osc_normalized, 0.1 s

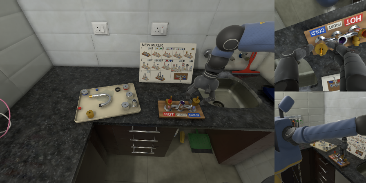R 557 -408 99, 0 0 -100, 48 87 0, 42, tips 0 -33 177, 15 31 178, -15 31 178. Base. Head -6 44. Camera 136 -16 619, 71 -7 -70, -10 -99 -1

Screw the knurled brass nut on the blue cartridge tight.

[0.002, -0.004, -0.001, 0.008, 0.001, 0.288, 0.45, 0.000, 0.000, 0.000, 0.000, 0.000, 0.000, 0.000, 0.000, 0.000, 0.000, 0.000, 0.000, 0.000, 0.000]
